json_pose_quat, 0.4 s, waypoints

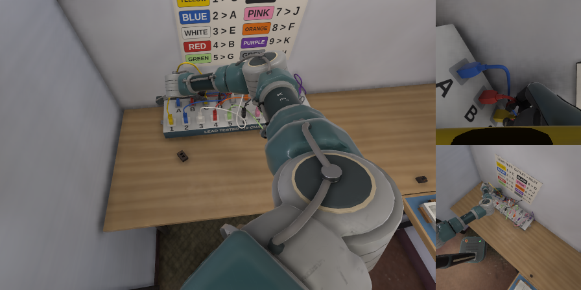R 592 -457 77, -32 -43 -84, 79 -62 2, 0, tips 12 42 122, 15 67 127, 7 44 67, -10 40 60, -21 40 54. Base. Head -45 57. Camera 99 -50 699, 38 -38 -84, -71 -71 0
{"arm": {"position": [0.592, -0.457, 0.077], "rotation": [0.132, 0.864, 0.418, -0.247], "gripper": 0.000, "thumb": [0.012, 0.042, 0.122], "index": [0.015, 0.067, 0.127], "middle": [0.007, 0.044, 0.067], "ring": [-0.010, 0.040, 0.060], "little": [-0.021, 0.040, 0.054]}, "base": [0.000, 0.000, 0.000], "head": [-0.783, 1.001]}

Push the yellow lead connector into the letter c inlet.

{"arm": {"position": [0.581, -0.454, 0.061], "rotation": [0.121, 0.862, 0.421, -0.254], "thumb": [0.020, 0.076, 0.102], "index": [0.024, 0.019, 0.101], "middle": [0.007, 0.044, 0.064], "ring": [-0.010, 0.040, 0.058], "little": [-0.021, 0.041, 0.052]}, "base": [0.000, -0.001, -0.001]}
